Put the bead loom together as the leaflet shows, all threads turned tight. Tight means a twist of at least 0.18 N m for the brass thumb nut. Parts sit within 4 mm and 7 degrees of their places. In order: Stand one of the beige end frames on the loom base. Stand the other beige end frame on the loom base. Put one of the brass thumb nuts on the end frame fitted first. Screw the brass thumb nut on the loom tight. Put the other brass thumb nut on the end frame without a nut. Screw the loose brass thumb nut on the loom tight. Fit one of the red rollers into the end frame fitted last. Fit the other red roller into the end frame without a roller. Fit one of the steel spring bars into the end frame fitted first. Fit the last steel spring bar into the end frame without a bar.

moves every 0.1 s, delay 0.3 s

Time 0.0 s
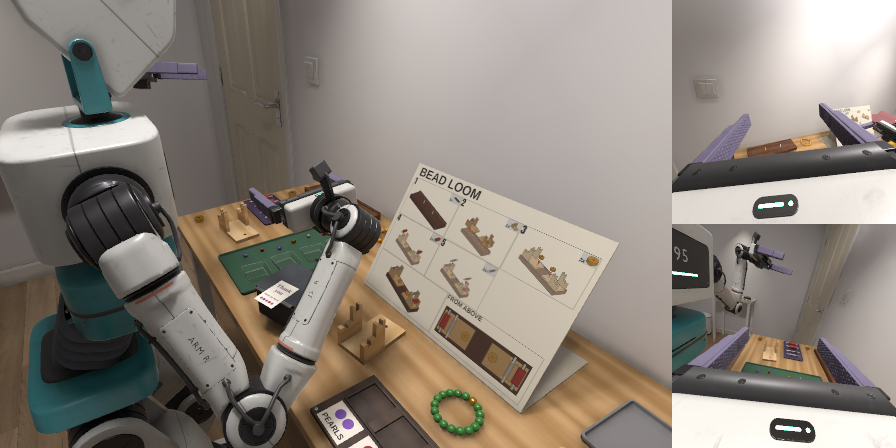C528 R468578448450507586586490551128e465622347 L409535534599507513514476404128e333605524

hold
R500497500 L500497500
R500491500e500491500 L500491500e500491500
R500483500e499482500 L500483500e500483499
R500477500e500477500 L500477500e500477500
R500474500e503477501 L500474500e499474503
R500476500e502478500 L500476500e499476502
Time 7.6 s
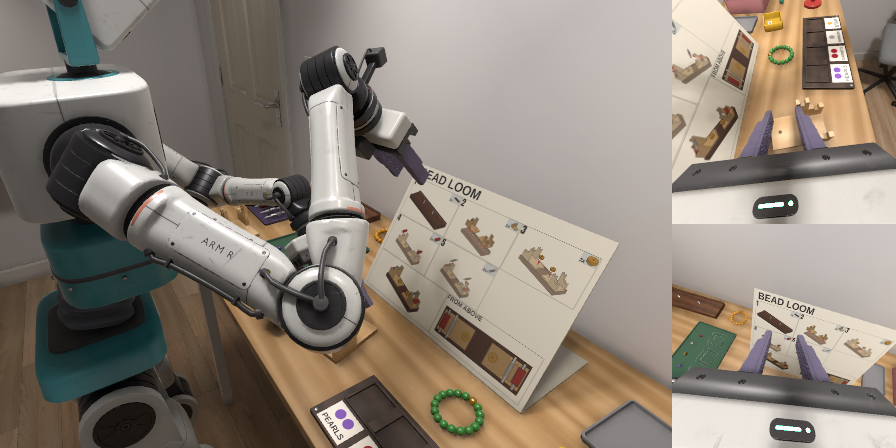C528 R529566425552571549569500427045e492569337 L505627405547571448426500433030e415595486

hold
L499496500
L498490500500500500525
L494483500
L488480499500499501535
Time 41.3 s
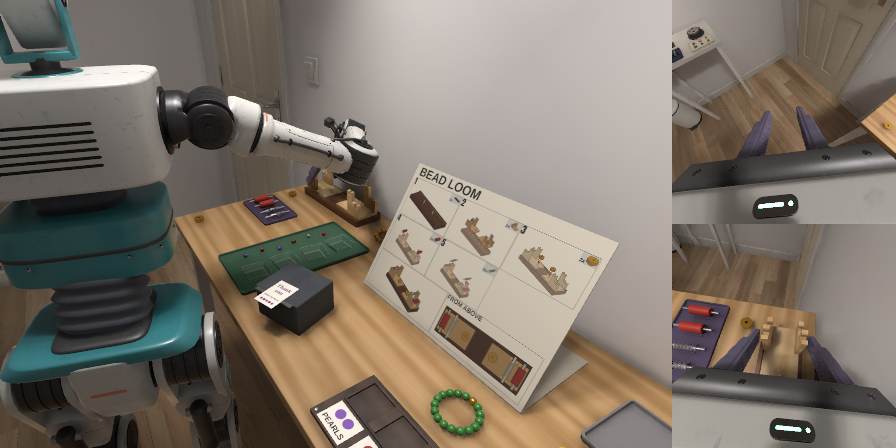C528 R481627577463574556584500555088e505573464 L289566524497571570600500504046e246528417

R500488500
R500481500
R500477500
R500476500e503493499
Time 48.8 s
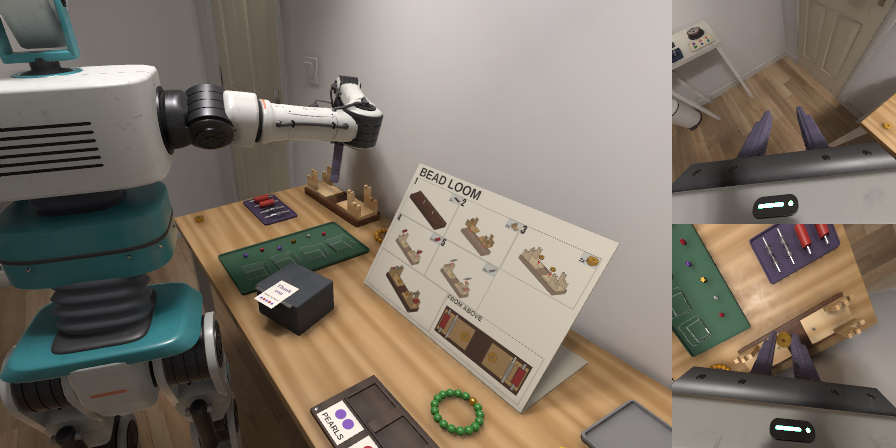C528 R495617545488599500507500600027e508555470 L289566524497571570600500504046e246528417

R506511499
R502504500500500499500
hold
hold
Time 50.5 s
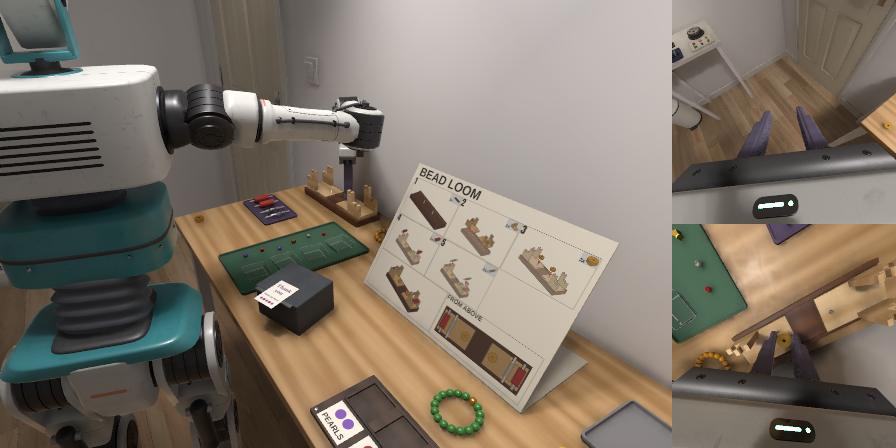C528 R503630543500600500505500600027e509556468 L289566524497571570600500504046e246528417

R500505500500500499500
hold
R500502500
hold
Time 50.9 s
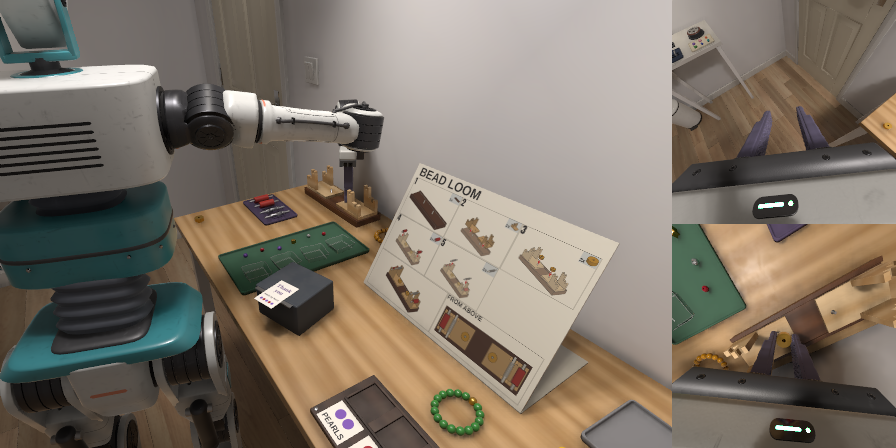C528 R503632543500600500505500600027e509556468 L289566524497571570600500504046e246528417

R500502500500501500500
R500503500500508500500
R500503500500518500500
R500503500500532500500
R500503500500545500500
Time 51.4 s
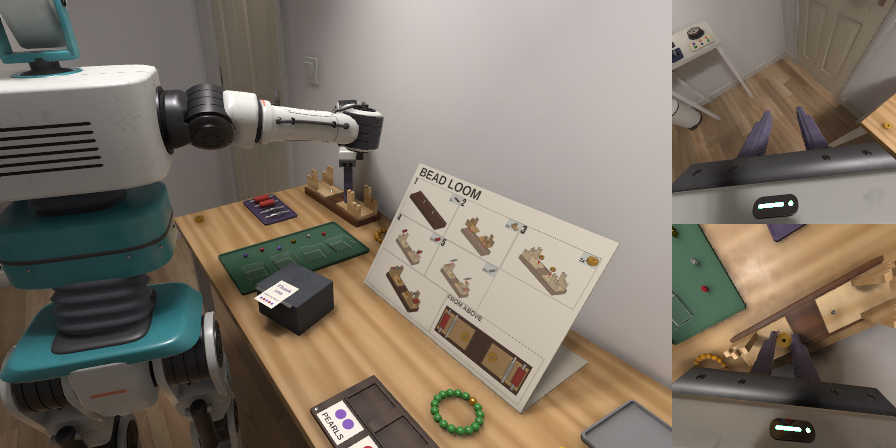C528 R503632543500600500506500600027e509557468 L289566524497571570600500504046e246528417

R500503500500551500500
R500503500500552500500
R500503500500552500500
R500503500500552500500
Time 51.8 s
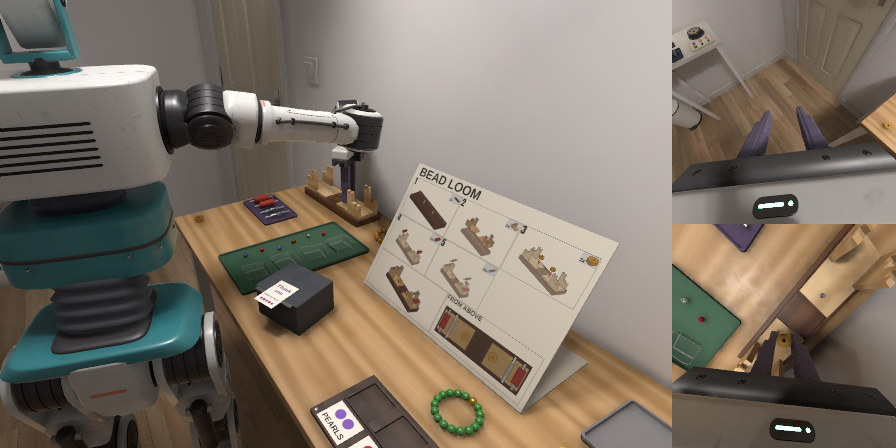C528 R503632543500600500549500587027e509557468 L289566523497571571600500504046e246528417

R500503500500552500500
R500503500500550500500
R500503500500537500500
R500503500500521500500
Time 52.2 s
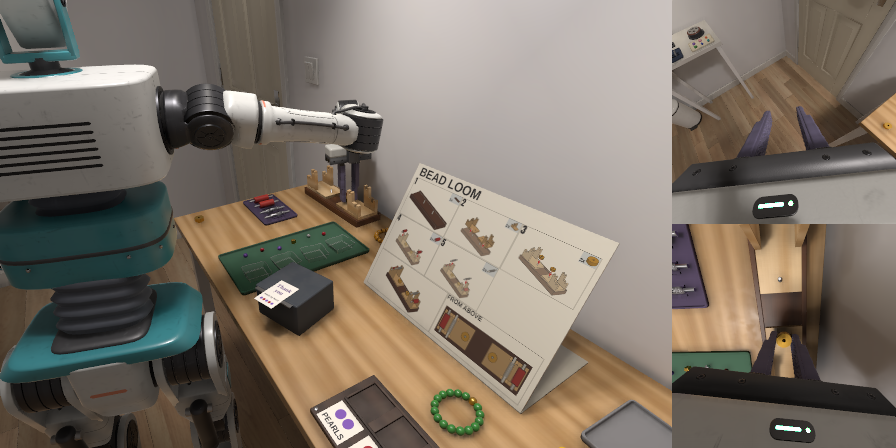C528 R503632543500600500596500528027e508557468 L289566523497571571600500504046e246528417

R500503500500510500500
hold
hold
R500503500500500500510
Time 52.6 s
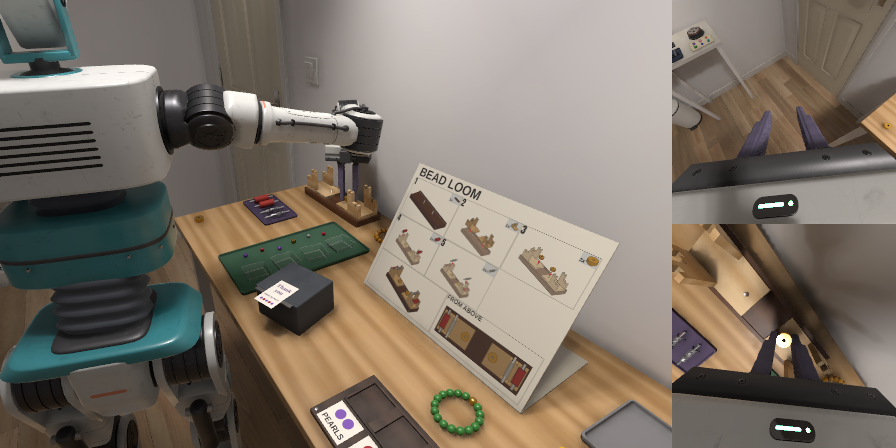C528 R503632543500600500597500474027e508558468 L289566523497571571600500504046e246528417

R500503500500500500508
hold
hold
R500500500501499500500
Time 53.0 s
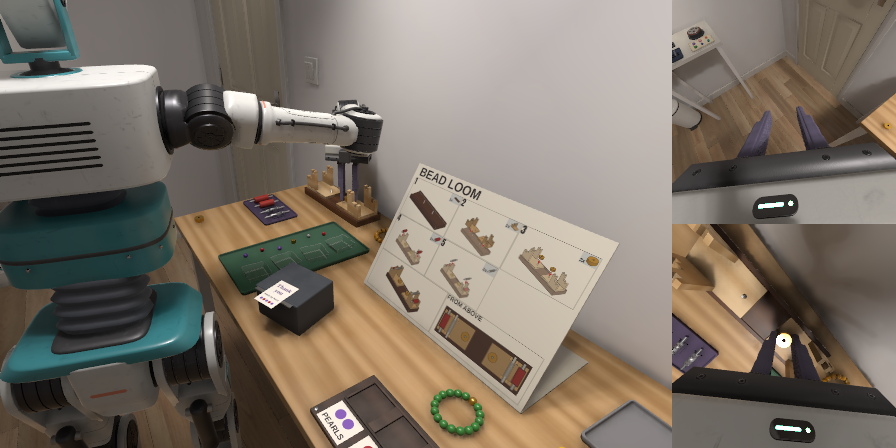C528 R503632543500600500596500471027e508558468 L289566523497571571600500504046e246528417

R500499500501492500500
R500498500500482500500
R500499500500467500500
R500500500500453500500
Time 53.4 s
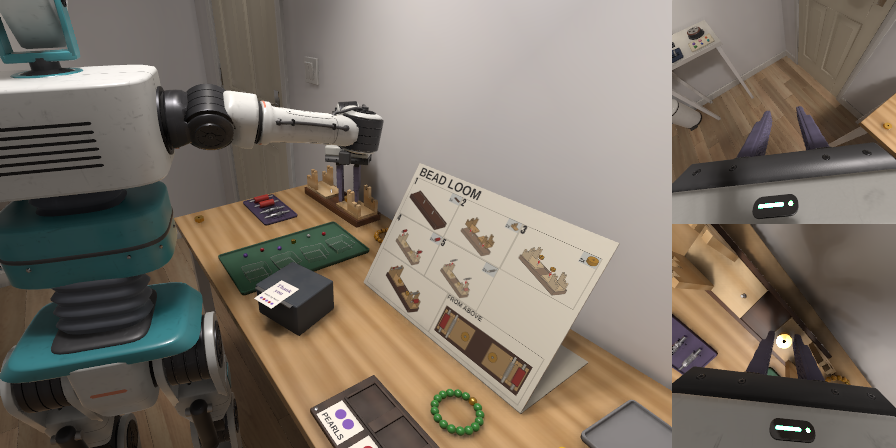C528 R503633543500600501596500473035e509558468 L289566524497571570600500504046e246528417

R500500500500447500500
R499500500500446500500
R500500500500446500500
R500500500500446500500
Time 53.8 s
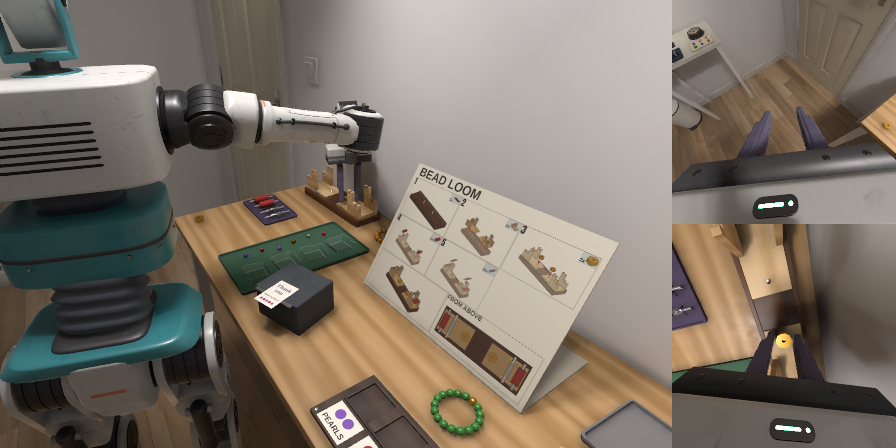C528 R503632543500600501596500529035e509557468 L289566524497571570600500504046e246528417

R500500500500446499500
R500500500500445499500
R500500500499445500500
R500500500499446500500
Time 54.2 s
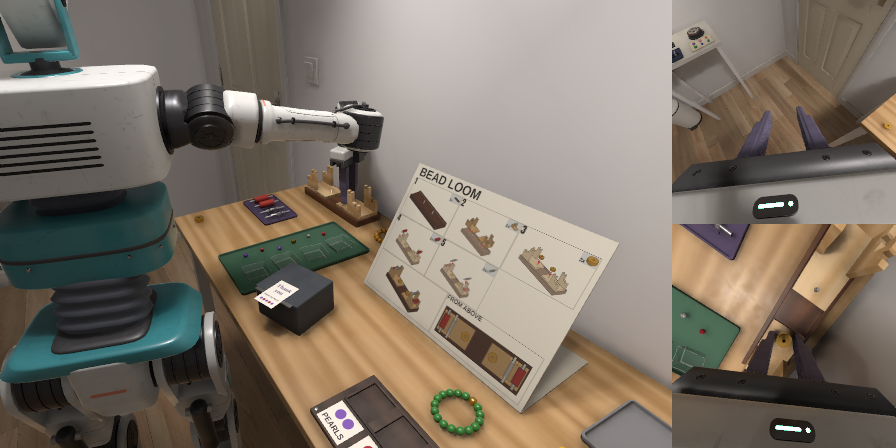C528 R503632543500600501535499594035e509556468 L289566524497571570600500504046e246528417

R500500500500446500500
R500500500500446500500
R500500500500446500500
R500500500500449500500
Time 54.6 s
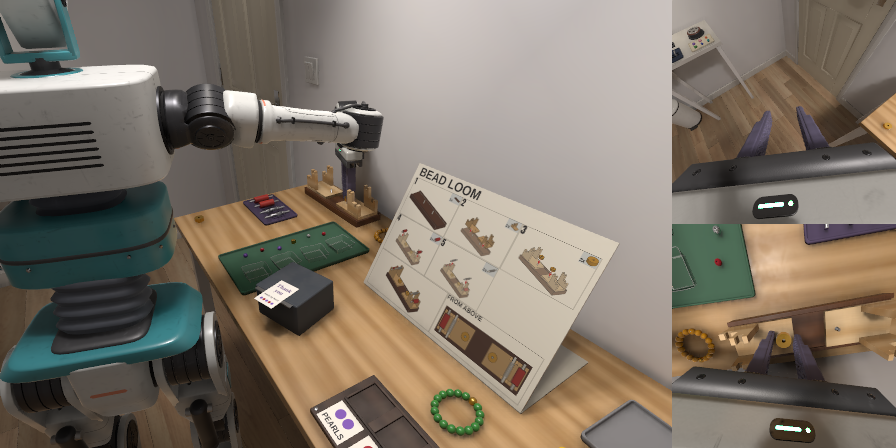C528 R503632543500600500464500593035e509556469 L289566524497571570600500504046e246528417

R500500500500462500500
R500500500500478500500
R500500500500491500500
hold
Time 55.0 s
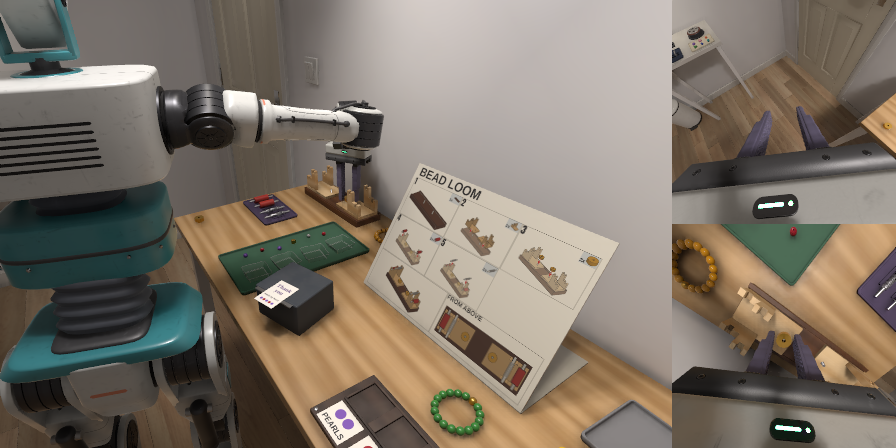C528 R503632543500600500409500542035e509556468 L289566524497571570600500504046e246528417

hold
R500500500500500500479
hold
hold
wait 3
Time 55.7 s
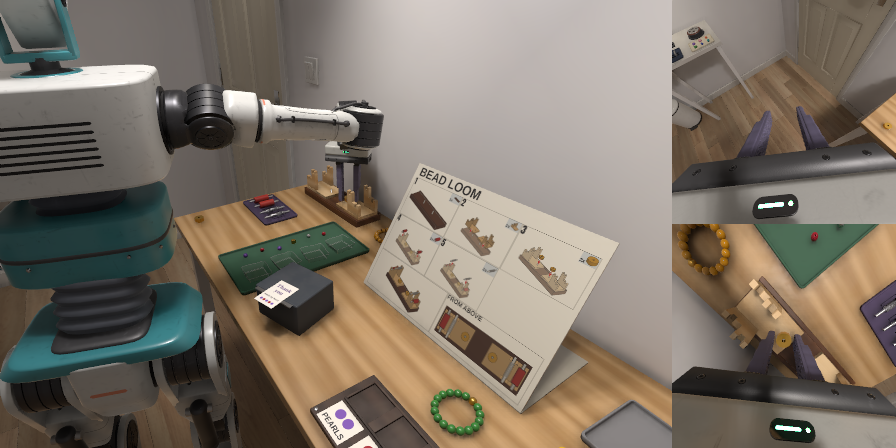C528 R503632543500600500404500529035e509555468 L289566524497571570600500504046e246528417

R500500500500501500500
R500501500500508500500
R500501500500518500500
R500501500500534500500
R500501500500547500500
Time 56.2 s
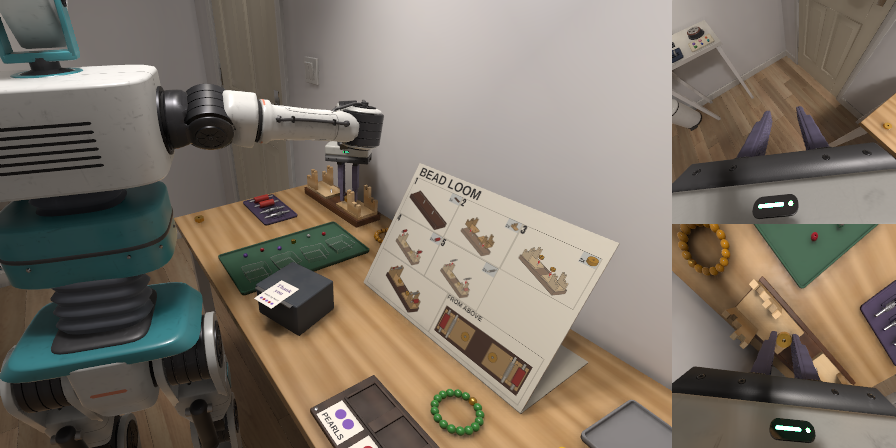C528 R503632543500600500405500531027e509555468 L289566524497571570600500504046e246528417

R500501500500553500500
R500501500500554500500e499505500
R500501500500554500500
R500501500500554500500
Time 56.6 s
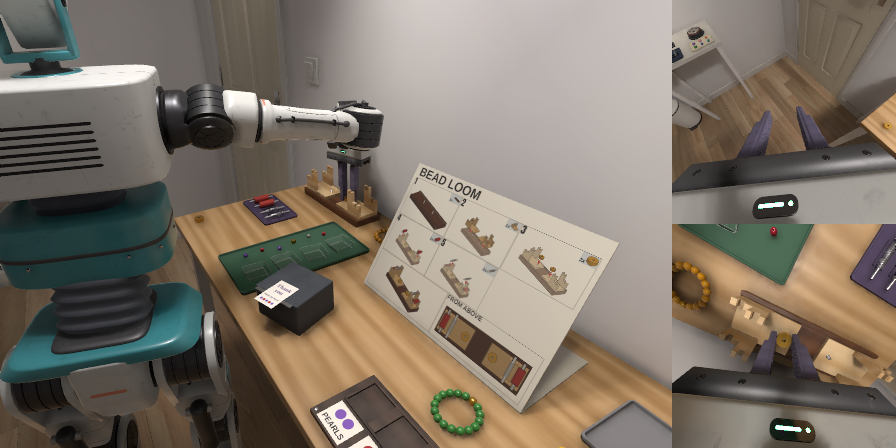C528 R503632543500600500429500570027e509556468 L289566524497571570600500504046e246528417

R500501500500554500500
R500501500500554500500
R500501500500555500500
R500501500500555500500
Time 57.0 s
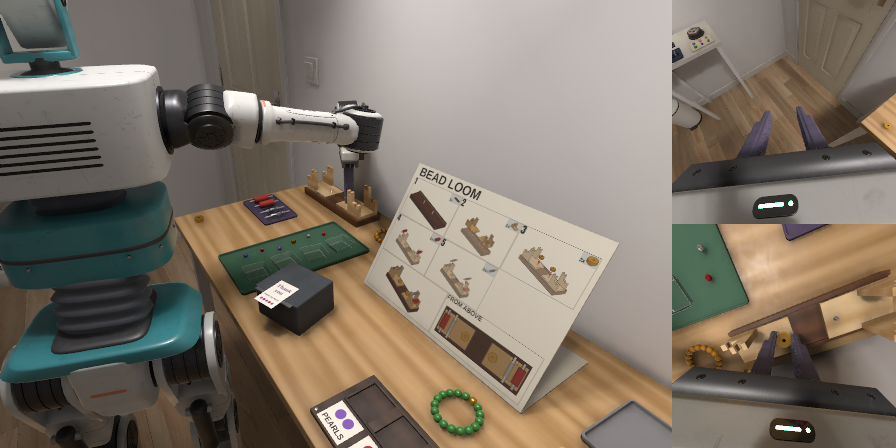C528 R503632543500600500503500600027e509557468 L289566524497571570600500504046e246528417

R500501500500554500500
R500501500501554500500
R500501500501555500500
R500501500500552500500
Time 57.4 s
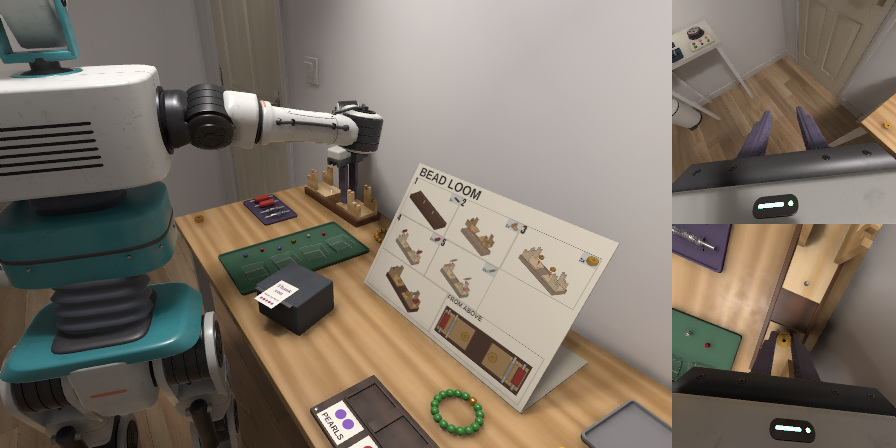C528 R503632543500600500576500565027e508558468 L289566524497571570600500504046e246528417

R500501500500537500500
R500501500500521500500
R500501500500510500500
hold
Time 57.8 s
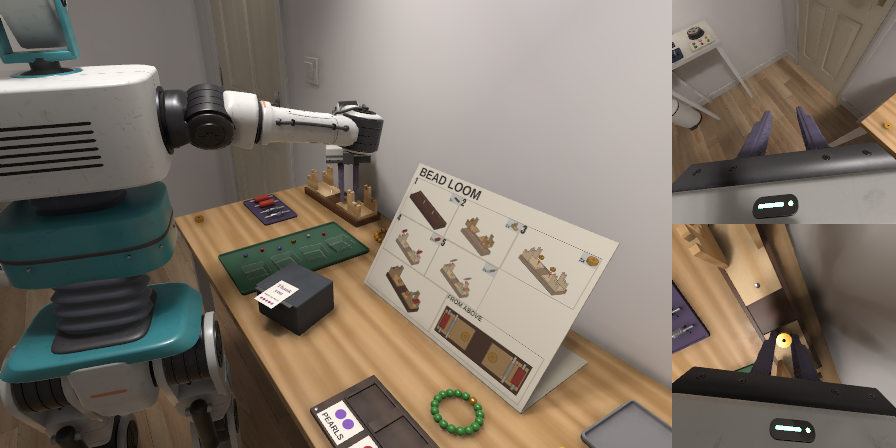C528 R503632543500600500600500490027e508558468 L289566524497571570600500504046e246528417

hold
R500501500500499500510
R500501500500499500508
hold
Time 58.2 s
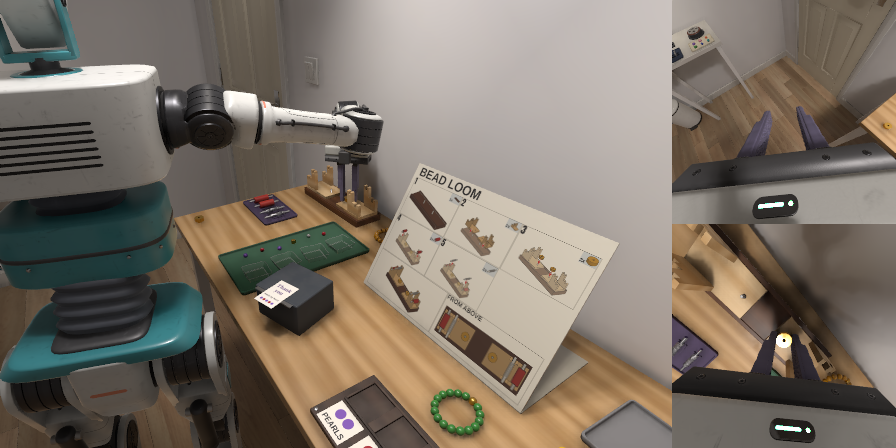C528 R503632543500600501596500470027e508558468 L289566524497571570600500504046e246528417

hold
R500500501500499500500
R500499501500492500500
R500499500500482500500
R500499500500466500500
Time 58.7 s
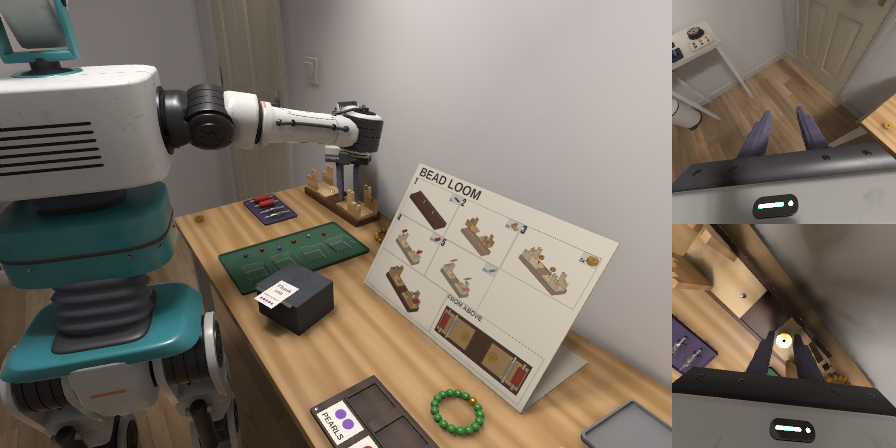C528 R503633543500600500596500471035e508558468 L289566524497571570600500504046e246528417

R500499500500453500500
R500499500500447500500
R500500500500446500500
R500500500500446500500
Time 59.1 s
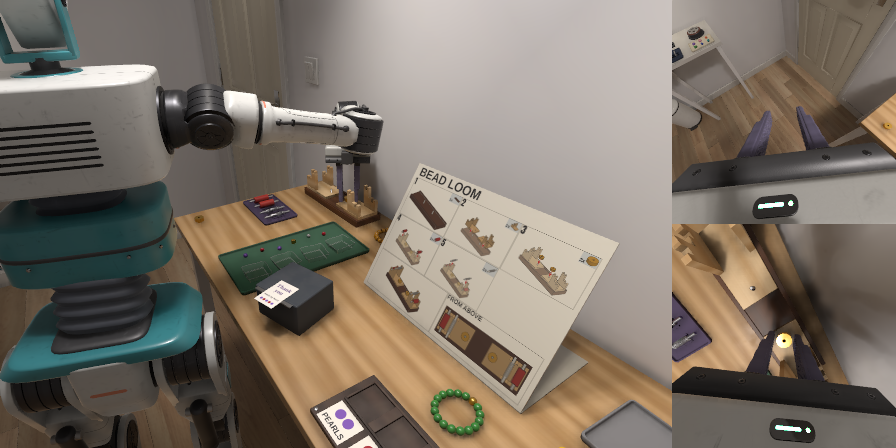C528 R503632543500600500600500500035e508558468 L289566524497571570600500504046e246528417

R500500500500446500500
R500500500500446500500
R500500500500446500500
R500500500499445500500
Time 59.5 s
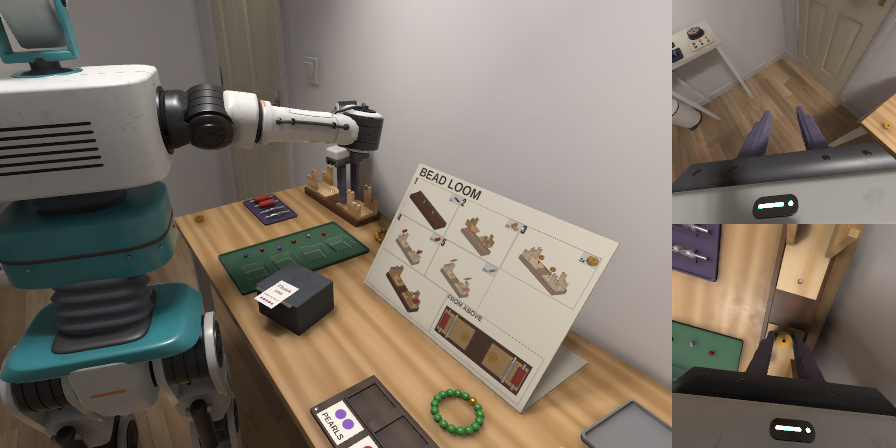C528 R503632543500600501569499572035e509557468 L289566524497571570600500504046e246528417

R500500500499445500500
R500500500500446500500
R500500500500446500500
R500500500500446500500
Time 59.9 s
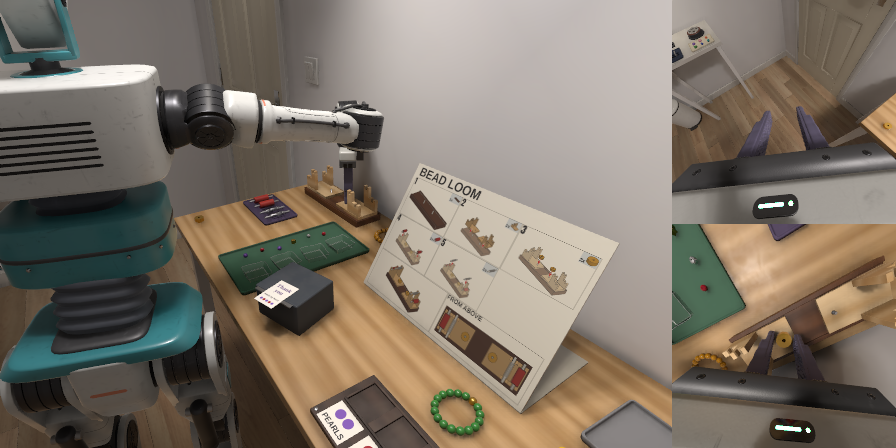C528 R503632543500600500494500600035e509556468 L289566524497571570600500504046e246528417

R500500500500449500500
R500500500500462500500
R500500500500478500500
R500500500500491500500
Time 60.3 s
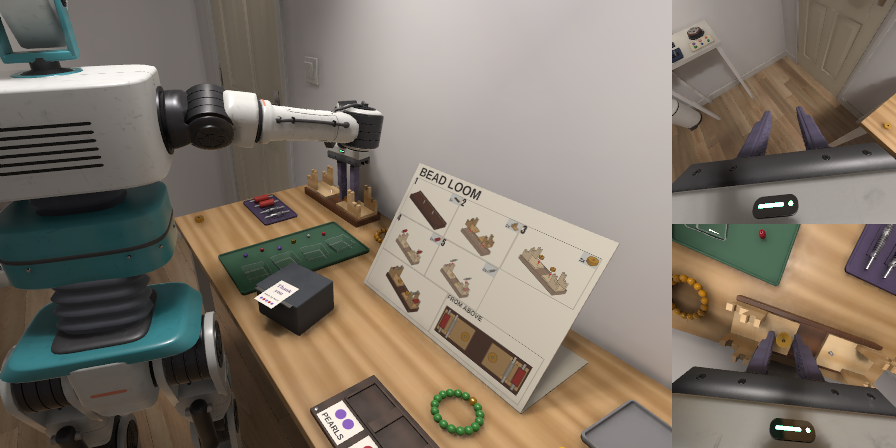C528 R503632543500600500423500563035e509556469 L289566524497571570600500504046e246528417

hold
hold
R500500500500500500479
hold
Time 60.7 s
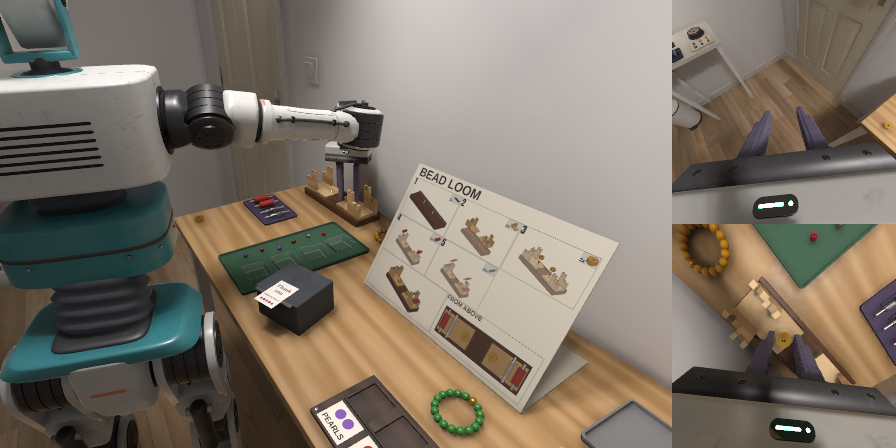C528 R503632543500600500404500529035e509556469 L289566524497571570600500504046e246528417

hold
hold
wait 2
R500500500500501500500
R500501500500508500500
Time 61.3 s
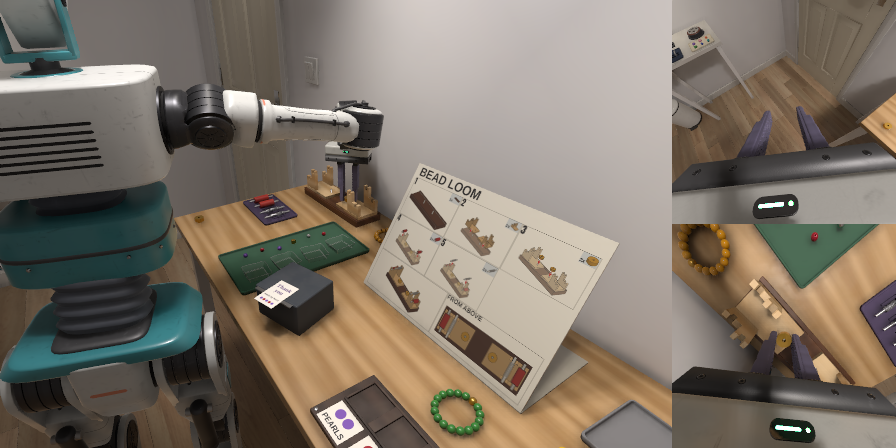C528 R503632543500600500404500529027e509556469 L289566524497571570600500504046e246528417

R500501500500518500500
R500502500500534500500
R500502500500547500500
R500502500500553500500
R500502500500554500500
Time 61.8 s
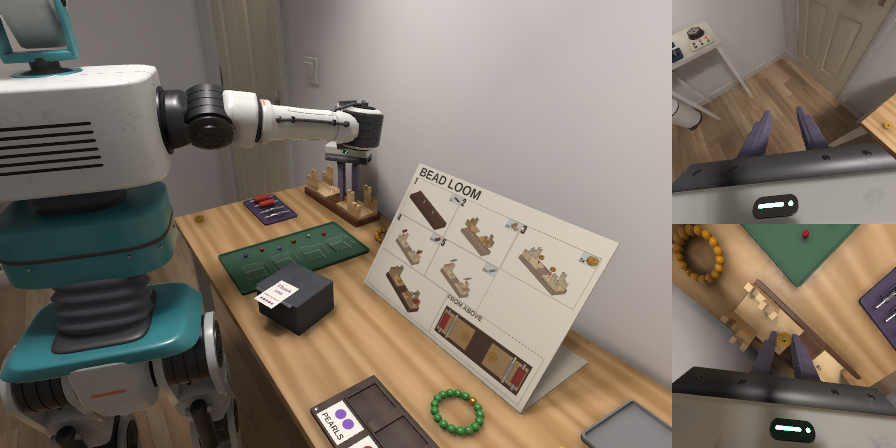C528 R503632543500600500409500542027e509556469 L289566524497571570600500504046e246528417

R500502500500554500500
R500501500500555500500
R500501500500555500500e499506499
R500501500500554500500
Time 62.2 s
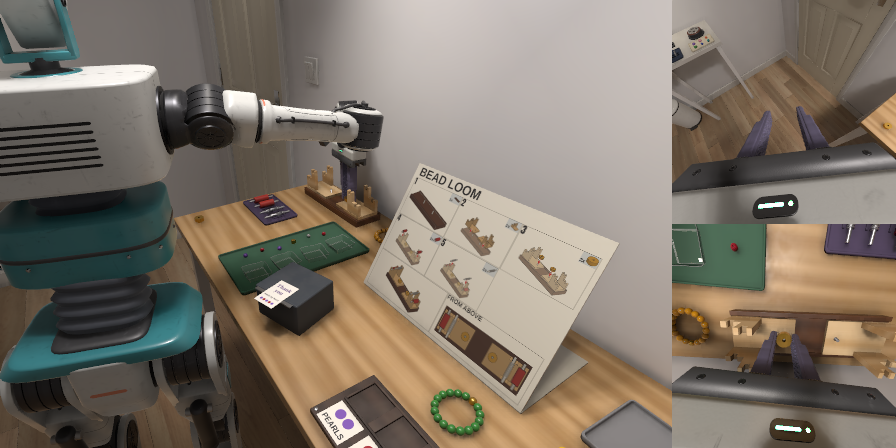C528 R503632543500600500463500593027e509556469 L289566524497571570600500504046e246528417

R500501500500554500500
R500501500500554500500
R500501500500554500500
R500501500500555500500
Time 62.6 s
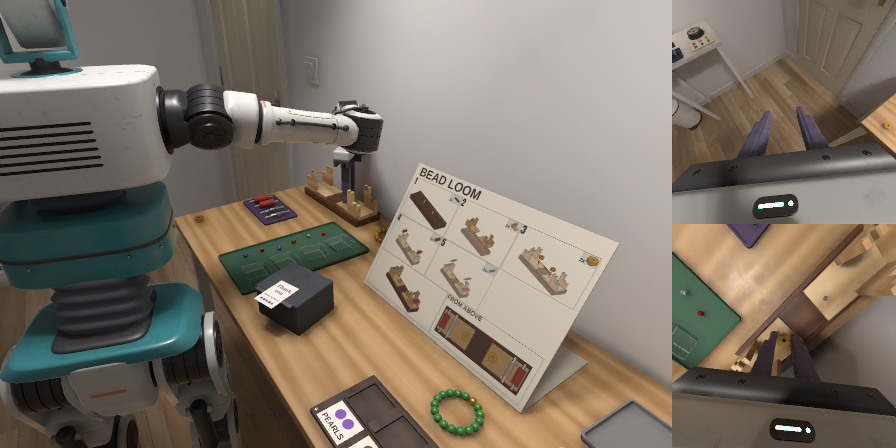C528 R503632543500600500543500590027e508558468 L289566524497571570600500504046e246528417

R500501500500555500500
R500501500500551500500
R500501500500537500500
R500501500500522500500
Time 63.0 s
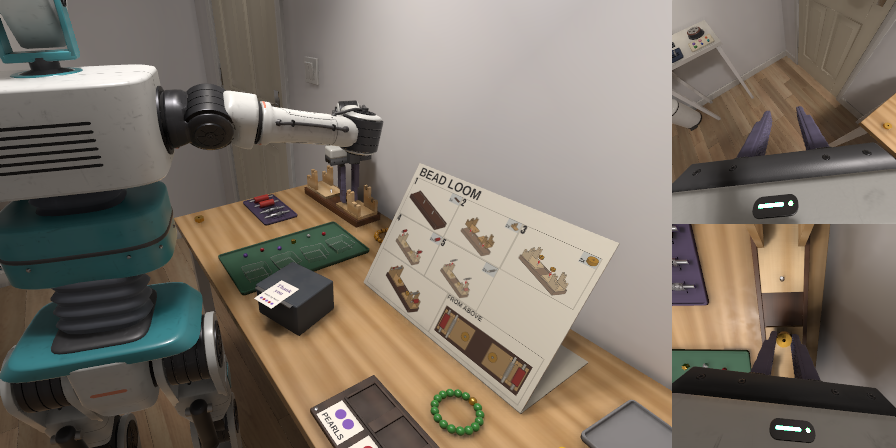C528 R503632543500600500595500530027e508558468 L289566524497571570600500504046e246528417

R500501500500510500500
hold
hold
R500501500500500500510
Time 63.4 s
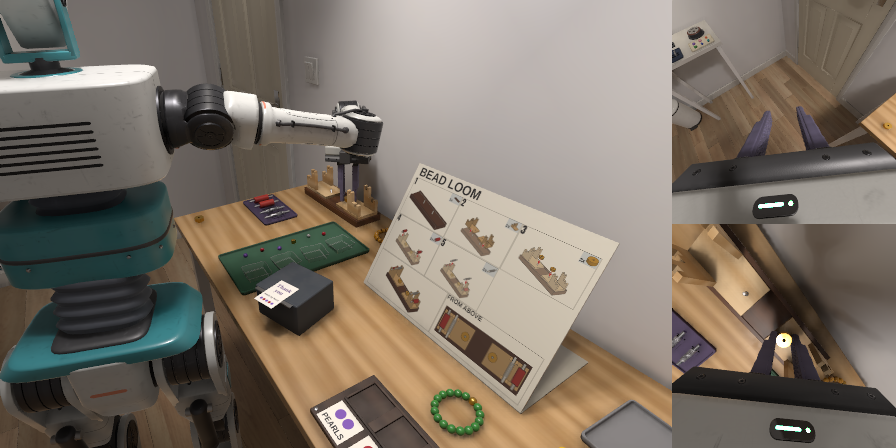C528 R503632543500600500596500473027e508559468 L289566524497571570600500504046e246528417

R500501500500500500508
hold
hold
R500500500500499500500
R500499500500492500500
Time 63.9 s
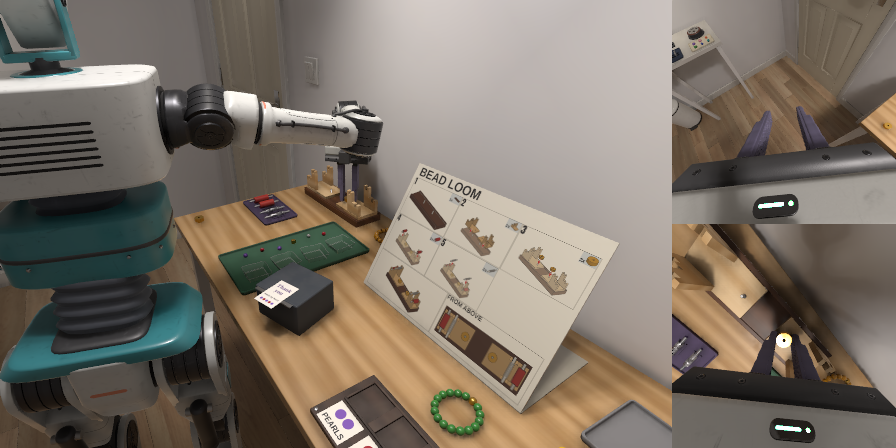C528 R503632543500600500596500471032e508559468 L289566524497571570600500504046e246528417

R500499501500482500500
R500499501500466500500
R500500500500453500500
R500499500501447500500
